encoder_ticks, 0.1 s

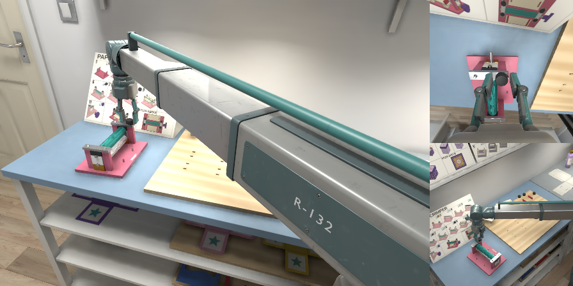R joints 42 90 238 238 0 -90 41, 743 -630 116, 0 0 -100, -99 -12 0, 34. Torso joints 635. Base. Camera 279 109 529, 17 -84 -52, -97 -23 5
2529,3072,238,238,2048,1026,2510,34,635,0,0,2048

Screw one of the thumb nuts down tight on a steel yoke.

2529,3072,238,238,2049,1025,2118,34,635,0,0,2048
